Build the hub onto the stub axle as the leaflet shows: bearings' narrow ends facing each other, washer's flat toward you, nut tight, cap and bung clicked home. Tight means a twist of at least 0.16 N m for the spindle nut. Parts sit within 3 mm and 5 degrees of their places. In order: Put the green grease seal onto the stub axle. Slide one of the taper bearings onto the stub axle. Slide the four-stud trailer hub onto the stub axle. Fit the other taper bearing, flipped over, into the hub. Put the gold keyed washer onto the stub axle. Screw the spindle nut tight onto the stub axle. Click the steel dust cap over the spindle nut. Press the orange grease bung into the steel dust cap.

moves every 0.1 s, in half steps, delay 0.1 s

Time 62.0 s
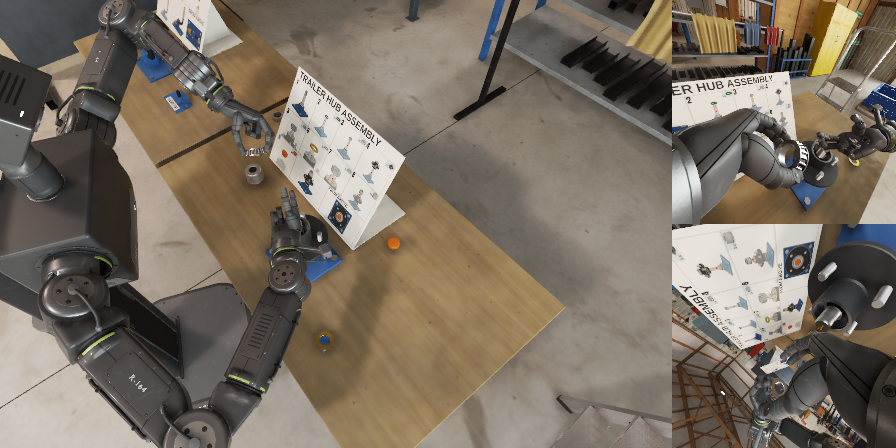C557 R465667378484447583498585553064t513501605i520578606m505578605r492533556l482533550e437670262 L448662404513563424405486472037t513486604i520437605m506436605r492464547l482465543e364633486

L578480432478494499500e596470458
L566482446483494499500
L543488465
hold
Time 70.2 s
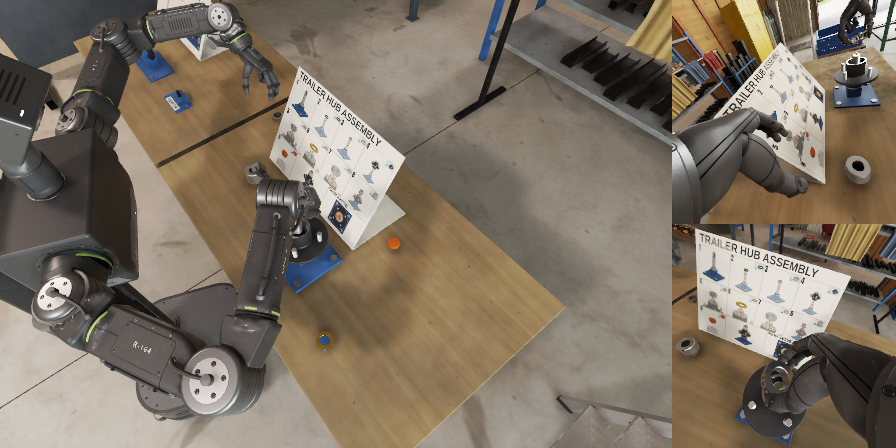C557 R467676374459589520579523557038t512513605i520564605m505564605r492536547l482535542e451646279 L439677472489594467405500533061t513497605i520424606m505424605r492466556l482467550e349647490

R493516498479468437500
R492516501482474445500
R491512499485478456500
R494508500491486472500
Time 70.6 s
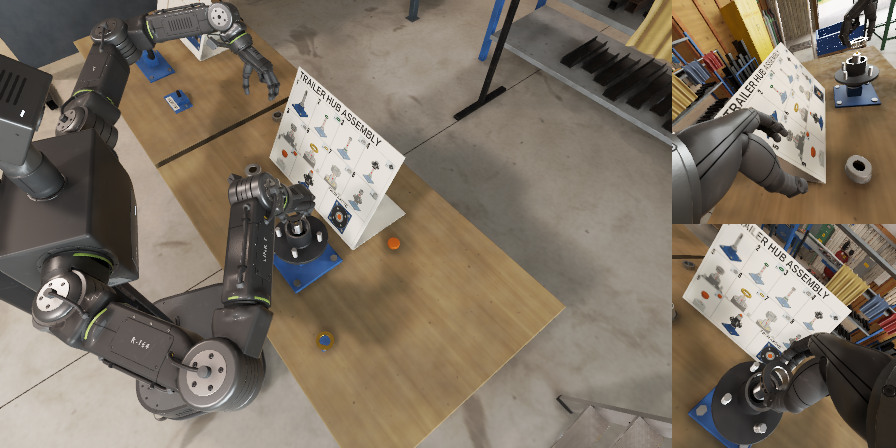C557 R468679374491600504573504569038t513513605i520564606m505564605r492536547l482535542e451643280 L439677472489594467405501533061t513497605i520424606m505424605r492466556l482467550e349647490

hold
hold
hold
hold
Rt500516497i499491498m500494498
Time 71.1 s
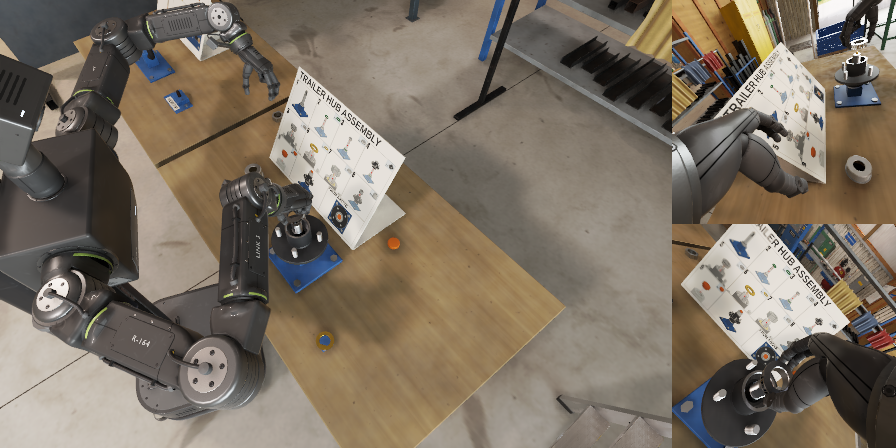C557 R468680374500600500570500572038t514513605i520564606m505563605r492536547l482535542e451643281 L439677472489594467405501533061t513497605i520424606m505424605r492466556l482467550e349647490

R499498496
L498498494
hold
R499498496
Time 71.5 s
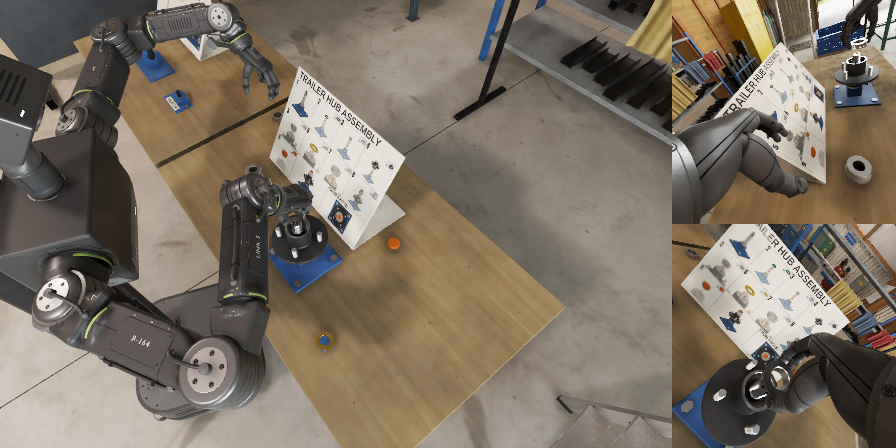C557 R468680374500600500570500572038t512513605i520564605m505563604r492536547l482535542e451643281 L439677472489594467405501533061t513497605i520424606m505424605r492466556l482467550e349647490

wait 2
R499504496
R500512494498500501500
R500520494
R501526496
